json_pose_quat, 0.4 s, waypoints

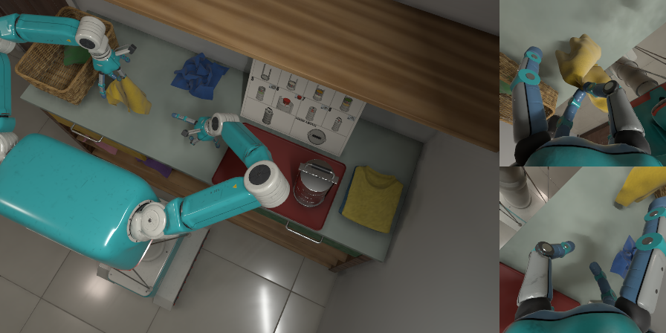R 393 -175 144, 2 61 -79, 100 -1 1, 36, tips 0 -25 123, 96 0 108, 0 25 123, -96 0 108. L 418 112 270, -1 1 -100, 0 -100 -1, 0, tips 0 10 121, 75 0 122, 0 -3 122, -76 0 121. Base. Camera -44 -583 1330, 31 14 -94, 40 -92 0
{"right": {"position": [0.393, -0.175, 0.144], "rotation": [0.224, -0.673, -0.666, -0.232], "gripper": 0.036, "thumb": [0.000, -0.025, 0.123], "index": [0.096, 0.000, 0.108], "middle": [0.000, 0.025, 0.123], "ring": [-0.096, 0.000, 0.108]}, "left": {"position": [0.418, 0.112, 0.270], "rotation": [0.004, -1.000, 0.001, 0.005], "gripper": 0.000, "thumb": [0.000, 0.010, 0.121], "index": [0.075, 0.000, 0.122], "middle": [0.000, -0.003, 0.122], "ring": [-0.076, 0.000, 0.121]}, "base": [0.000, 0.000, 0.000]}

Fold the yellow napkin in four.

{"right": {"position": [0.382, -0.153, 0.146], "rotation": [0.269, -0.660, -0.639, -0.292], "index": [0.096, 0.000, 0.109]}, "left": {"position": [0.417, 0.091, 0.270], "rotation": [0.003, -1.000, 0.001, 0.004], "thumb": [0.000, -0.012, 0.104], "middle": [0.000, 0.029, 0.091]}}
